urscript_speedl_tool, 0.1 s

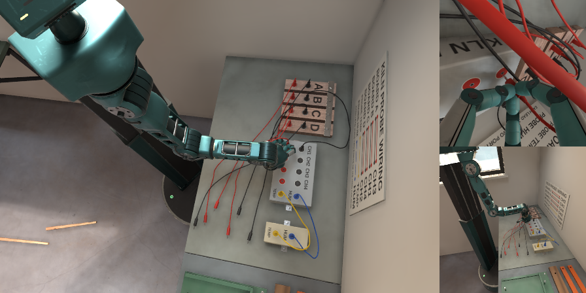R 103 1157 406, 47 67 57, 36 -74 58, 2, tips 0 -5 150, 10 6 151, -10 6 150. Base. Camera 1247, -13 93 34, 99 14 0

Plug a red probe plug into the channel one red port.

speedl(in_tool([0.003, -0.032, 0.022, 0.00, 0.00, 0.00]), a=5)
rq_move(216)
set_thumb([0.000, 0.000, 0.000])
set_index([0.000, 0.000, 0.000])
set_middle([0.000, 0.000, 0.000])
set_base([0.000, 0.000, 0.00])
